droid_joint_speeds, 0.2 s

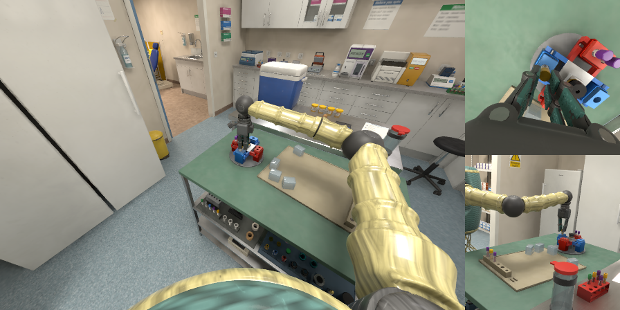R joints 87 43 97 93 88 97 -10, 812 -219 136, -1 -2 -100, 86 -51 0, 19. Torso joints 652. Base. Head -12 40. Camera 134 -18 651, 75 -15 -64, -20 -98 0

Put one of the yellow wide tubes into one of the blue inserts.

[-0.02, 0.00, -0.02, -0.01, -0.01, -0.03, 0.00, 0.88, -0.002, 0.000, 0.000, 0.00, 0.00, 0.00]
